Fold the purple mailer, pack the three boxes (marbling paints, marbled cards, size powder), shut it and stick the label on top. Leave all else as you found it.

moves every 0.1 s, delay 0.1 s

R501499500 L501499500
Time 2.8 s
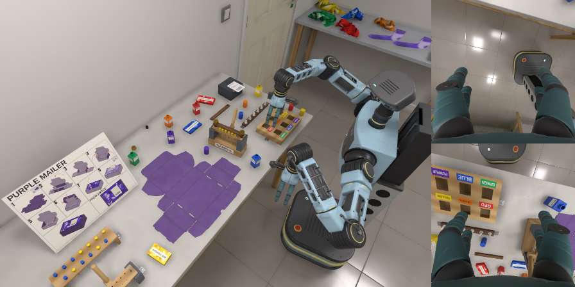C549 R578730500500600500456500410112t519434631i519566631m481566631r481434631e642687541 L577738400500600500545500590112t519566631i519434631m481434631r481566631e613717342

R501497500 L501497500
R502493501e499494499 L501492500e500493500
R502485501e500486500 L502485501e500485500
R502477501e500478500 L502478501e499478500
R502471500e499474499 L502471501e498473501
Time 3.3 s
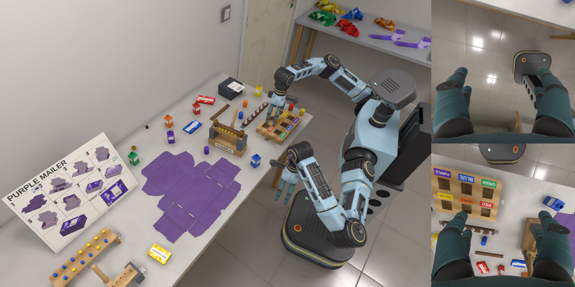C549 R578725500500600500456500410112t519434631i519566631m481566631r481434631e642683541 L577734400500600500545500590112t519566631i519434631m481434631r481566631e613713342

R501467500e499471498 L501466500e497470501
R501468500e499471498 L501468500e498470501
R501469501e500472499 L501469501e499470500
R502472501e500473499 L502472501e499472500
R502475501e500475500 L502474501e500474500
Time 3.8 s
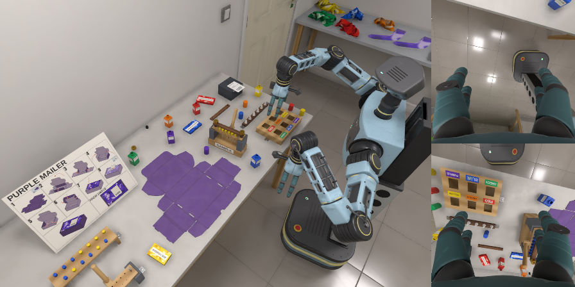C549 R578712500500600500456500410112t519434631i519566631m481566631r481434631e642671541 L577720400500600500545500590112t519566631i519434631m481434631r481566631e613700342

R502474500e499475499 L502474500e500474500
R502474500e499475499 L501474500e500474500
R501474500e499475499 L501474500e499474500
R501474501e499475499 L501473501e499474500
R501474501e499475500 L502473501e500474500
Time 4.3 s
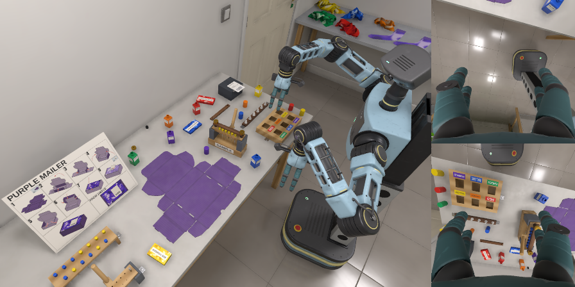C549 R578701500500600500456500410112t519434631i519566631m481566631r481434631e642660541 L577709400500600500545500590112t519566631i519434631m481434631r481566631e613689342

R502476501e499474500 L502476501e501474500
R502481500e499477501 L502481500e502477499
R502488500e499485500 L502488500e502485499
hold
hold
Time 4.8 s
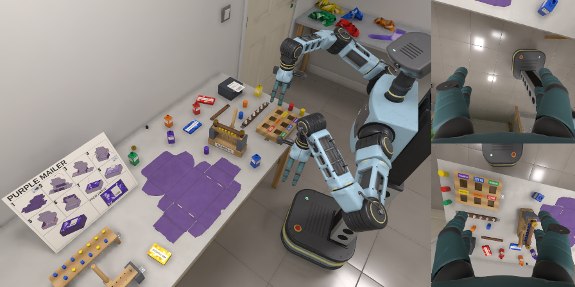C549 R579694500500600500456500410112t519434631i519566631m481566631r481434631e642651541 L577702400500600500545500589112t519566631i519434631m481434631r481566631e613681342

hold
hold
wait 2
B501504499
B502509498
B504515497
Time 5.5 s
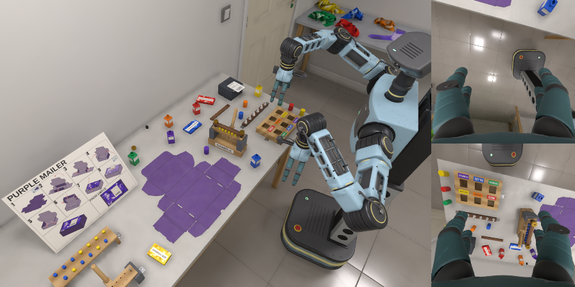C549 R578694500500600500455500410112t519434631i519566631m481566631r481434631e641651540 L577702400500600500545500589112t519566631i519434631m481434631r481566631e612681341

B505521496
B506527495
L500500499 B508531493
B509536492
B510541492
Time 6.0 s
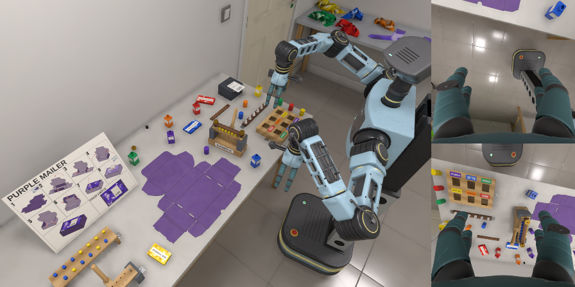C549 R570694491500600500454500411112t519434631i519566631m481566631r481434631e633651529 L567702391500600500546500589112t519566631i519434631m481434631r481566631e599681331

B511545491
B512549490
B513552489
B514555489
B515558488
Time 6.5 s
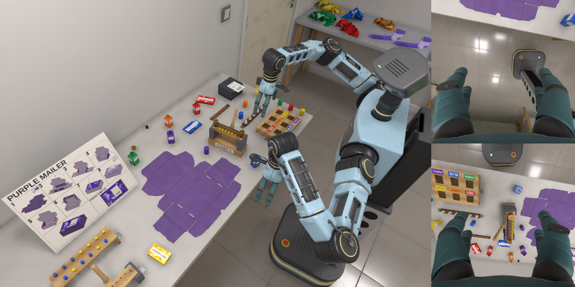C549 R554694475500600500450500413112t519434631i519566631m481566631r481434631e618651510 L547702375500600500550500587112t519566631i519434631m481434631r481566631e577681313

B515560487
B515561487
B515563487
B516563487
B516563487
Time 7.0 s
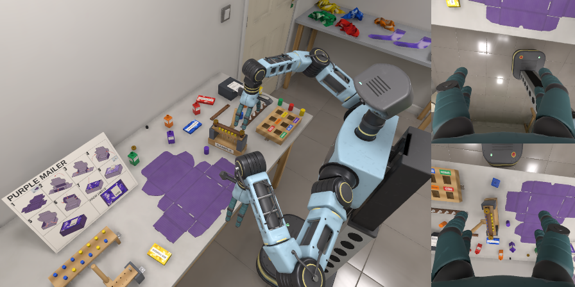C549 R533694455500600500446500416112t519434631i519566631m481566631r481434631e598651487 L521702356500600500554500584112t519566631i519434631m481434631r481566631e548681293

B516562487
B515562487
B515560488
B515558488
B514555489
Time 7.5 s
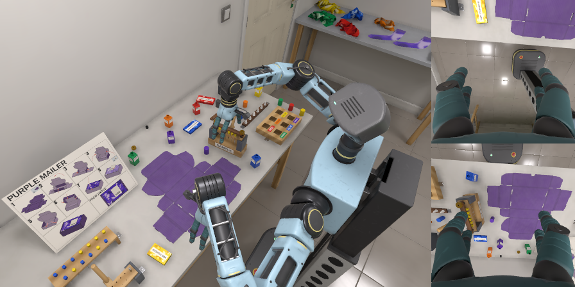C549 R511694437500600500442500418112t519434631i519566631m481566631r481434631e578651466 L494702338500600500558500582112t519566631i519434631m481434631r481566631e518681274

B513552489
B512548490
B511544491
B510540492
B509536492
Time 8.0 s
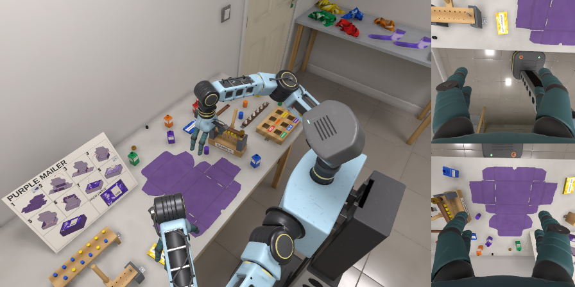C549 R492694423500600500439500421112t519434631i519566631m481566631r481434631e562651450 L472702325500600500561500579112t519566631i519434631m481434631r481566631e494681260

B507531493
B506526495
B505520496
B503514497
B502509498
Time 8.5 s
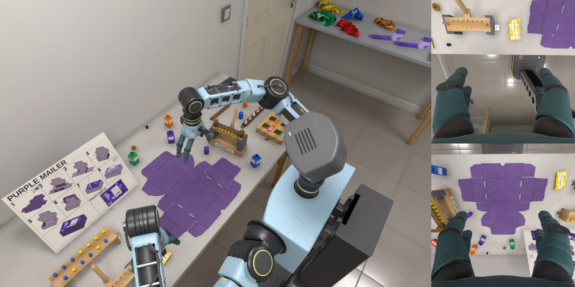C549 R482694416500600500438500422112t519434631i519566631m481566631r481434631e553651443 L460702318500600500563500578112t519566631i519434631m481434631r481566631e482681254

hold
hold
hold
hold
hold
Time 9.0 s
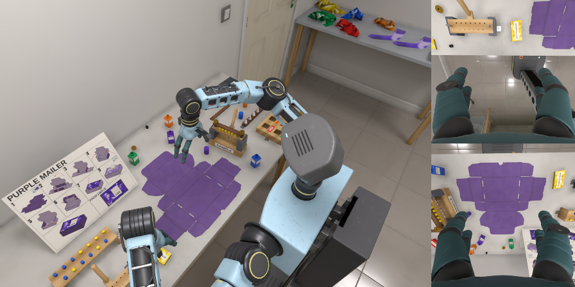C549 R482694415500600500437500422112t519434631i519566631m481566631r481434631e553651442 L459702318500600500563500578112t519566631i519434631m481434631r481566631e482681253

hold
hold
hold
hold
hold
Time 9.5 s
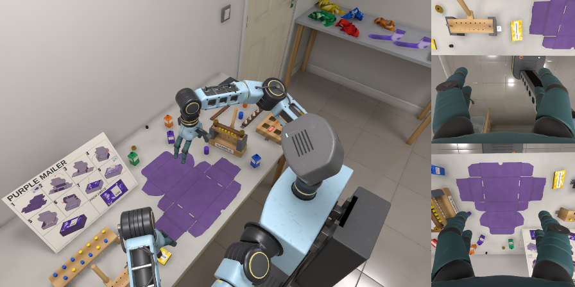C549 R481694415500600500437500422112t519434631i519566631m481566631r481434631e552651442 L459702318500600500563500578112t519566631i519434631m481434631r481566631e482681253

hold
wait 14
L501500501501501499500
L500502501503503498500
L498504502505506497500
L496507503507509496500e503508499
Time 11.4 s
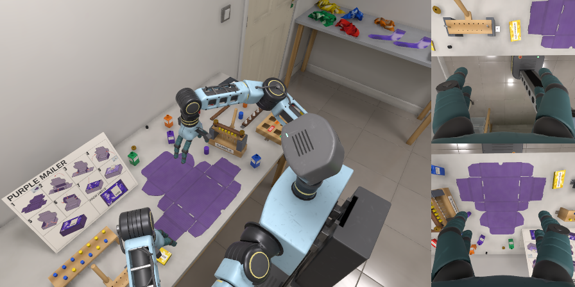C549 R481694415500600500437500422112t519434631i519566631m481566631r481434631e552651442 L458703318503600503565496576112t519566631i519434631m481434631r481566631e482682253

L494509504509512496500e503513499
L493512507512515495500e504517498
L492514510515518495500e504519499
L491517514518521495500e502522502
L490520518521524496500e501526504
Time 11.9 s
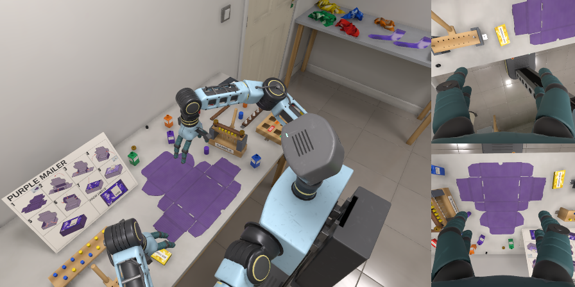C549 R481694415500600500437500422112t519434631i519566631m481566631r481434631e552651442 L455708322513597519580478557112t519566631i519434631m481434631r481566631e483689253

L490522524524526498500e500530507
L490523530527528500500e498532511
L491524538529531502500e494533516
L493525547531533505500e490534522
L496524556533535508500e487533528
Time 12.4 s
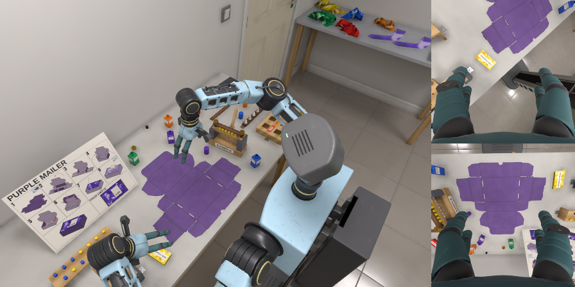C549 R481694415500600500437500422112t519434631i519566631m481566631r481434631e552651442 L451719336529584546593464506112t519566631i519434631m481434631r481566631e482701258

L500522564534536511500e484531534
L505519571534537514500e481527539
L510517577533537518500e478521543
L514514580532537521500e476514547
L519512580530537523500e475507549
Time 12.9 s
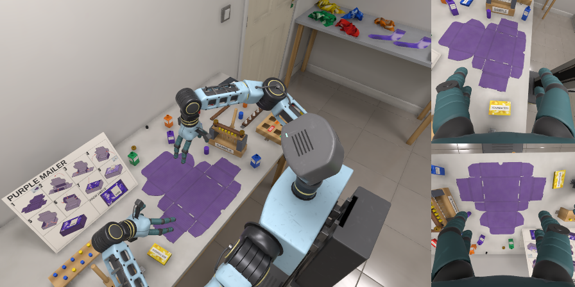C549 R481694415500600500437500422112t519434631i519566631m481566631r481434631e552651442 L453727366545565561583495444112t519566631i519434631m481434631r481566631e473712275

L523510577528537526500e475499550
L525510573526536528500e475492549
L525510567523535529500e477485548
L523511559520533530500e479479546
L520511551517531531500e482475543
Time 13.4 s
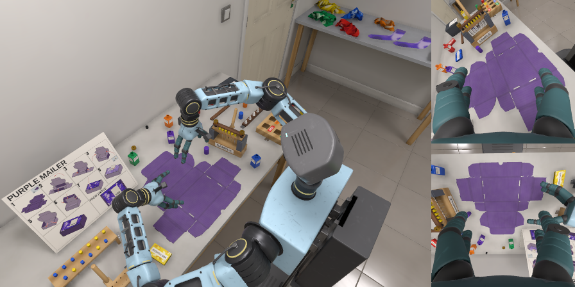C549 R481694415500600500437500422112t519434631i519566631m481566631r481434631e552651442 L463732397554562557534546418112t519566631i519434631m481434631r481566631e463709296

L515512543515529531500e485473538
L509512535513527531500e487471534
L503512527510525529500e490471530
L498511521508522527500e493473525
L494509515506519524500e495475521
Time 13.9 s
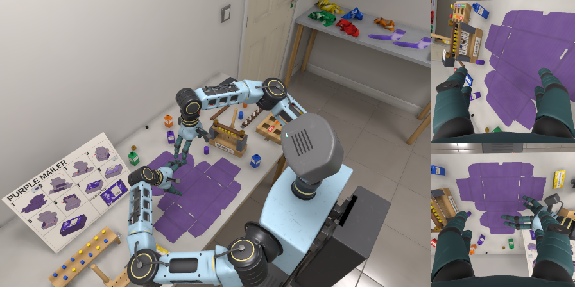C549 R482694415500600500437500422112t519434631i519566631m481566631r481434631e552651442 L466738412546574549477563426112t519566631i519434631m481434631r481566631e458697310

L492506511504516521500e496476519
L492504508503512517500e498482513
L494502505502509512500e499486510
L496501503501505507500
hold
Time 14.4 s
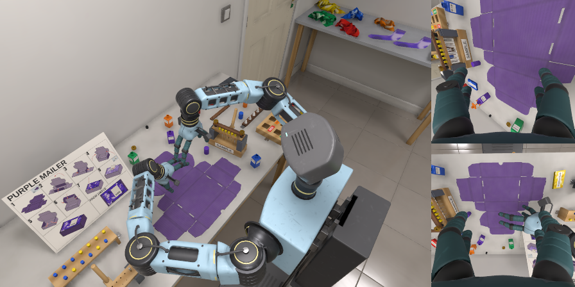C549 R482694415500600500437500422112t519434631i519566631m481566631r481434631e552651442 L462740416537581545450558436112t519566631i519434631m481434631r481566631e457689315

hold
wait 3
L503499499
hold
hold
hold
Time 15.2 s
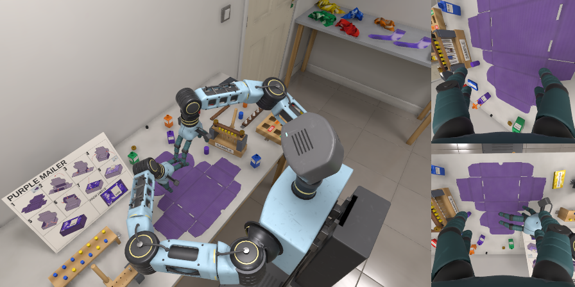C549 R482694415500600500437500422112t519434631i519566631m481566631r481434631e552651442 L462740415536582545449558436112t519566631i519434631m481434631r481566631e457689315

R503501500500499500500t500501500i500499500m500499500r500501500 L502500500t500499500i500501500m500501500r500499500
R508510498502494500500t500512500i500488500m500488500r500512500 L504502504t500488500i500512500m500512500r500488500
R513520497505489500500 L507505508
R518528496507485500500t500511500i500489500m500489500r500511500 L508507511t500489500i500511500m500511500r500489500
R520530496507484500500t500511499i500490499m500490499r500510499 L509508512t500489500i500511500m500511500r500489500
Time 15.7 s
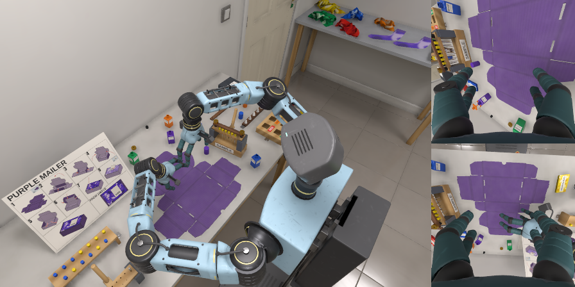C549 R484698415500600504444503417094t519445631i519556632m481556632r481444632e553652443 L463741417536582545449558436095t519555631i519444631m481444631r481556631e457689317

R520531496507483500500t500511497i500489499m500489499r500511499 L509508512t500489497i500511499m500511499r500489499
R519531496507483500500t500511491i500489494m500489494r500511494 L509507512t500489493i500511495m500511495r500489495
R519531495507483500500t500517483i500488487m500488487r500512487e505505507 L509507512t500485485i500511488m500511488r500489488
R520531495507483500500t500515484i500484483m500484483r500516483 L509507511500500501500t500485483i500517482m500517482r500484482
R520531495507483500500t500508492i500489489m500489489r500511489 L509508511i500514485m500514485r500486485
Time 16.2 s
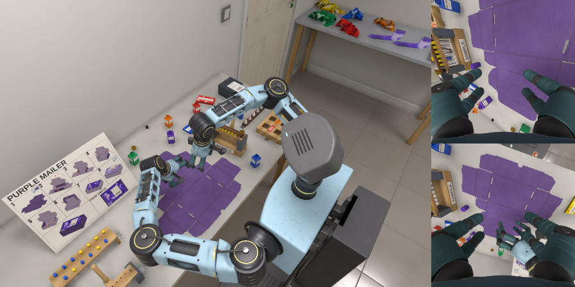C549 R492713413497599515469514406051t519469616i519536621m481536621r481464621e557655448 L467745423536582545449557436053t519532618i519463622m481463622r481537622e459692323

R520531495507483500500t500503499i500490496m500490496r500510496 L509508512t500497499i500509497m500509497r500491497
R520531496507483500500t500501498i500496495m500496495r500504495 L508508512t500499498i500503496m500503496r500497496
R519531495507483500500t500506497i500492497m500492497r500508497 L509508512t500494497i500508497m500508497r500492497
R519531495507483500500t500513493i500482491m500482491r500518491 L508508511t500486491i500519489m500519489r500481489
R519531495507483500500t500503499i500496498m500496498r500504498 L509507511t500498499i500503498m500503498r500497498
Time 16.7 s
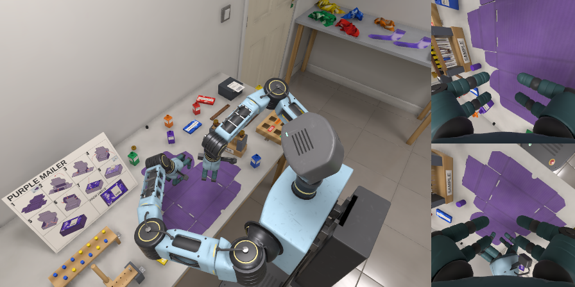C549 R500727411492597524493524403028t519477611i519522612m481522612r481478612e558658451 L470749428536582544449557436027t519522610i519479612m481479612r481521612e460694328

R520530495507483500500t500495501i500506499m500506499r500494499e499505501 L508507511t500505502i500494500m500494500r500506500
R520530495507483500500e498504499 L509507512e506501514
R520531495507483500500i500507501m500507501r500493501 L509508512
R519531495507483500500 L509508512
R520531495507483500500 L508508511
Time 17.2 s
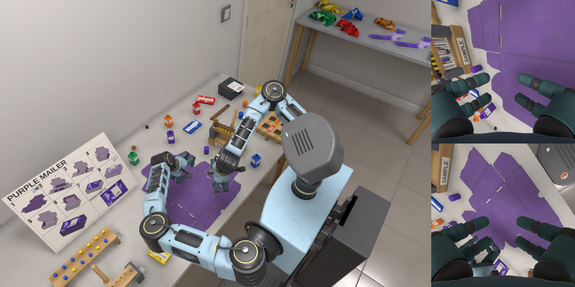C549 R508740409484594532518534408038t519473612i519527612m481527612r481473612e557661451 L474753433536582544449557436037t519527612i519473612m481473612r481527612e463695334

R520531495507483500500 L508508511
R520531496507483500500 L508508511
R519531496507483500500 L509507512
R519531495507483500500 L509507512
R519531495507483500500 L508508511
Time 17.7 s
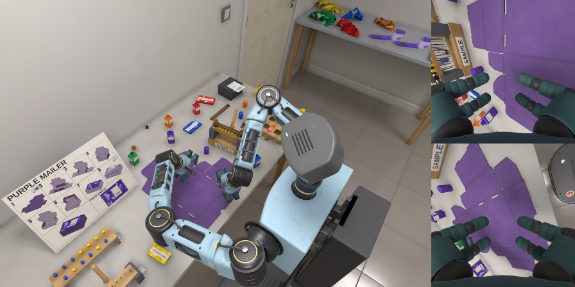C549 R515753408477590536538543418039t519473612i519527612m481527612r481473612e554665449 L477756438536582544449557436038t519527612i519473612m481473612r481527612e465696338

R519532495507484500500 L508513510
R517534496506486500500 L507520509
R512539497505490500500 L505531506
R508541498503494500500e486525488 L503540504
R504530499 L502543501
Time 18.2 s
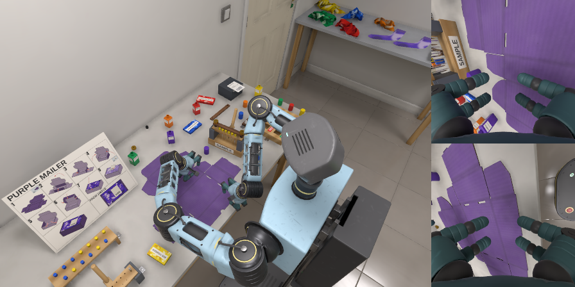C549 R522770407469587539554550432039t519473612i519527612m481527612r481473612e547675444 L479767442536582544449557436038t519527612i519473612m481473612r481527612e471702344

R502515499 L501539499
L501525499
hold
Lt500503502
Lt500505503r500504503
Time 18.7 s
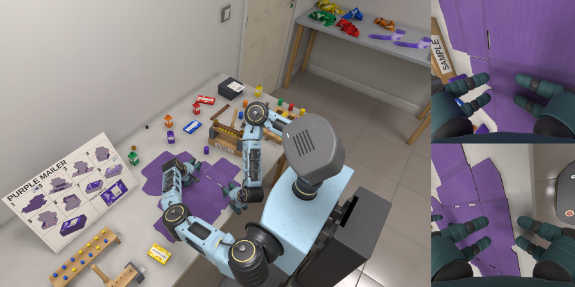C549 R522774406468586539554550433039t519473612i519527612m481527612r481473612e545677443 L479776442535582544449557436034t519523609i519473612m481473612r481524609e475707347

R500500501 L502505500t500506503r500506503
Lt500507504r500507504
Lt500508504r500508504
Lr500508504
Lt500509505r500509505
Lt500510505r500509505
Lr500510505
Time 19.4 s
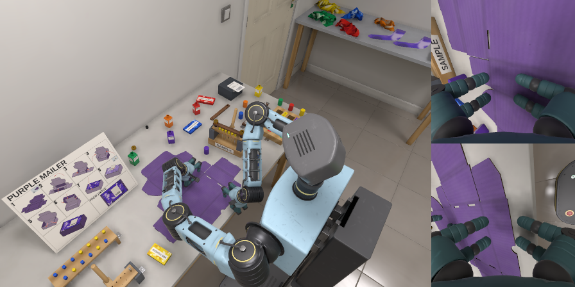C549 R522774406468586539554550433039t519473612i519527612m481527612r481473612e545677443 L479775442535583544448556435036t519525610i519473612m481473612r481525610e475706347

Lt500510505r500510505
R499504501502500498500 Lt500510505r500510505
R498508501504500496500 Lt500511505r500511505
R496509501505500495500
R495506503504500496500 Lt500511504
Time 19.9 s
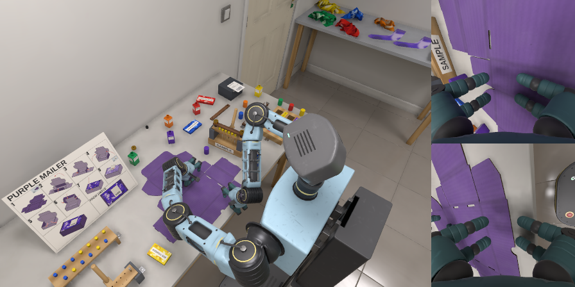C549 R522775407471586541556551434039t519473612i519527612m481527612r481473612e544679441 L479775443535583544448556435037t519526611i519473612m481473612r481526611e475706347

R493502506502505498500 Lt500511504r500511504
R492501509501510500500
R493499510494511507500 Lt500512504r500511504
R496498508486507515500m500503502
R496497508478503524500e544506545 Lr500511504e501504498
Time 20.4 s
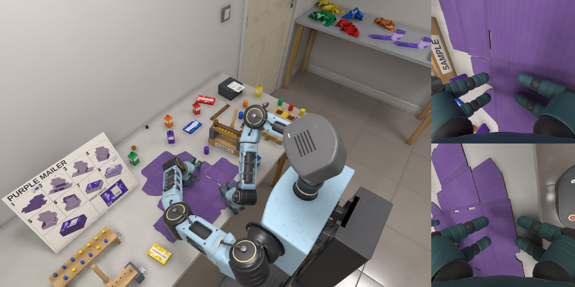C549 R520776408473587542549550429039t519473612i519527612m481528612r481473612e546679444 L479775443535583544448556435038t519527612i519473612m481473612r481527612e476706348

R496497507473500530500e569521558 Lr500511504
R494496505477490527500m500498498e578527554
R490496505486477521500m500496497e575523540
R486496503497466514500i500502501m500495496e564515527
R484496502505459509500m500495496e550507517
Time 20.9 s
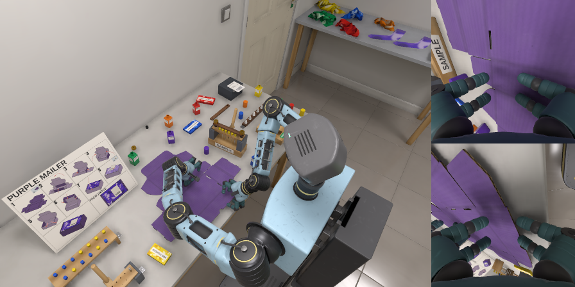C549 R518774409442581508546542422038t519473612i519526611m481531614r481473612e574686463 L479775443535583544448556435038t519528612i519473612m481473612r481528612e476706348

R484495499519458499500m500495496e514497505
R485493498534462488500m500496496e477492493
R487494502534482485500e462500486
R489497508524506486500e465510485
R491500514513525491500i500497497m500501501
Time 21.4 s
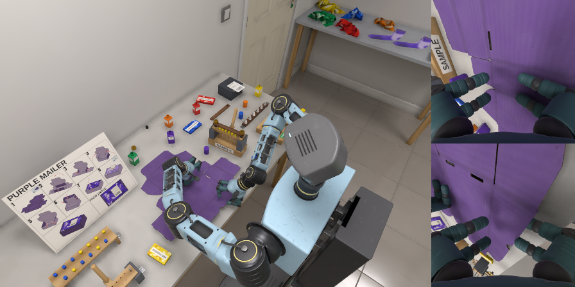C549 R514772407447585506579551467042t519473612i519531614m481524608r481473612e571687462 L479775443534583544447556436039t519528612i519473612m481473612r481528612e476706348

R492501516508534494500m500503504 L503509498
R493501513506528497500i500496496m500504505 L504503494
Ri500495496m500505506 L506495487r500510503
R494501506i500495495m500505505 L510494473e474494465
Ri500496496m500504504 L513496460t500508503r500507502
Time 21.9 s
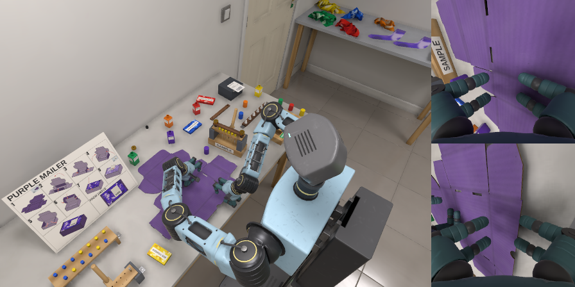C549 R512772412460587530568550447040t519473612i519528612m481527611r481473612e564692457 L480774441535583544448556436041t519530614i519473612m481473612r481531614e471705343

Ri500497497 L513504461t500496499i500506498m500506498r500493498
Ri500500501m500499500 L510511472t500488494i500513494m500513494r500484493
Ri500502502m500498498 L506513486t500483491i500519489m500519489r500476487
Lt500488492i500514492m500514492r500482488
Lt500508502i500488505m500488505r500509502
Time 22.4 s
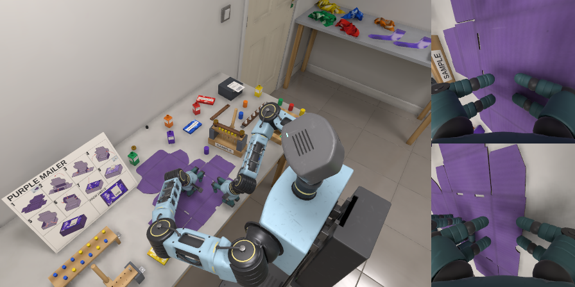C549 R512772413460586531568550446038t519473612i519526611m481528613r481473612e564692457 L483776429535582545449557436015t519518608i519487605m481487605r481514607e466705332

Lt500513505r500517507
Lt500514505r500521508
Lt500513505r500511504
Lt500512505r500510504
Lt500511504r500510503
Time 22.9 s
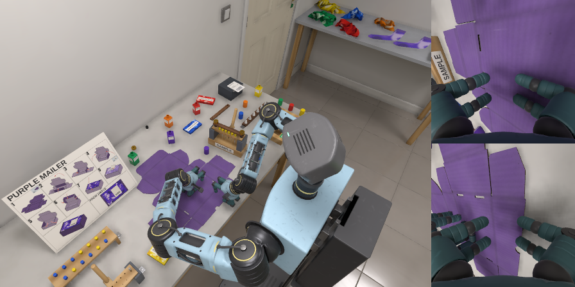C549 R512772413460586531567551446038t519473612i519527611m481527612r481473612e564692457 L484775430535582544449557436036t519525610i519473611m481473611r481524610e466705333

Lt500512504r500510503
R502500498500503500500 L497502500t500512504r500510503
R507499495500510500500 L492494507r500510503
R511500492500514500500 L484489519501499500500t500512504
R511503492500515499500 L474491536t500510503r500509502
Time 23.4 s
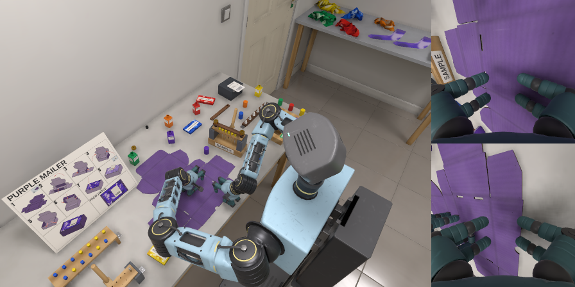C549 R513772412462586534564550442038t519473612i519527611m481527612r481473612e563694456 L482774431535583544449556435040t519529613i519473612m481473612r481528612e467704335

R510505494500512500500 L472496544501499500500t500505500r500501499
R508504496 L479506536t500498497r500499498
L489513521t500497497r500498498
L496512508t500498498
hold
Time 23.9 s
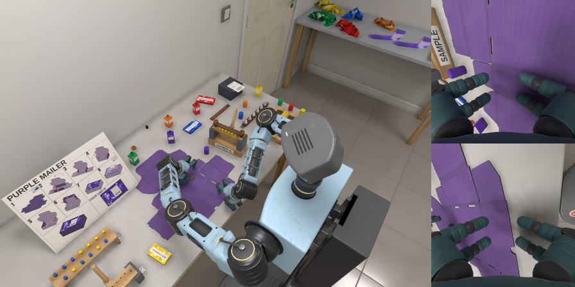C549 R517774410467586538556550434038t519473612i519527611m481527612r481473612e561697454 L473775445536582545450557435038t519527611i519473612m481473612r481526611e480706353

hold
Lr500503502
R499501501 Lt500504503r500504503
Lt500505503r500505503
Lt500506504r500506504
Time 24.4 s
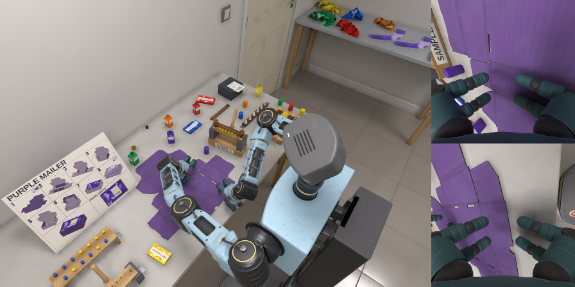C549 R516774410467586538556550434038t519473612i519527611m481527612r481473612e561697454 L473776445534583544449556435036t519524610i519473612m481473612r481524610e481706354

Lr500507504
Lt500507504
R498502501501500498500 Lt500507504r500508504
R495507501504501496500 Lt500507504r500508504
R493508502505501495500 Lt500508504r500508504
R492506503504500496500 Lt500508504r500509504
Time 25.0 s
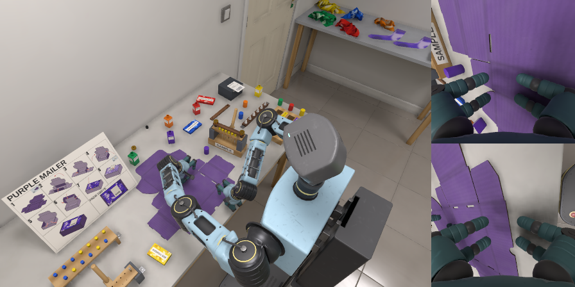C549 R516775410470586541557551435038t519473612i519527611m481527612r481473612e559698452 L473775445534583544449556434037t519526611i519473612m481473612r481525611e481705354

R492503506503503497500
R491501509502509499500 Lt500508504r500509504
R492500509496511504500 Lt500508504r500509504
R495499508488508513500m500502502 Lt500509504r500509504
R497498507479504522500 Lr500509504
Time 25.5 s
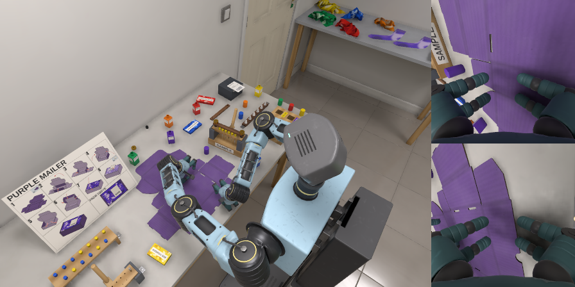C549 R513776412474586543552550431038t519473612i519527611m481527612r481473612e560699453 L473775445534583544449556435038t519527611i519473612m481473612r481527612e482705354

R497497507473501529500 Lr500509504
R495496505475493528500 Lr500509504
R491495504483480522500m500497498
R487496503493468515500i500502502m500496497e536480516 Lr500509503
R484496501502460511500m500496497 Lr500509503
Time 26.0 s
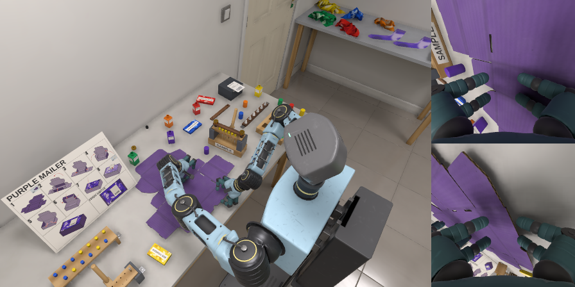C549 R511774413442581510545542421037t519473612i519526611m481530614r481473612e583696464 L473775446534583544448556435039t519527612i519473612m481473612r481527612e482705354

R483495499514458502500i500502502m500496497e492470504
R484493496530460491500m500496497e460470492
R487493498535475485500i500501501m500496497e447477485 L502508498501499498500t500508504
R489496505528500485500i500499499e451492482
R491499512516521489500e462504482
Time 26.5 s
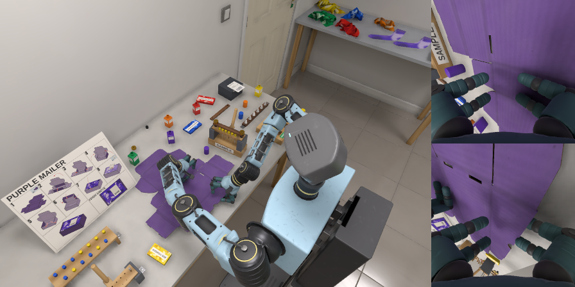C549 R507772411446584503579552468042t519473612i519531615m481525609r481473612e571686462 L473775446534583545448556435039t519528612i519473612m481473612r481528612e482705354

R492501515509533493500i500496497m500501501
R493501514506530496500i500496496m500502502 L502504496
R495501509505519498500i500495495m500502503 L504496490r500508502
R495500506503509499500i500495495m500503503 L506493478t500509503e465497461
Rm500503503 L509495464
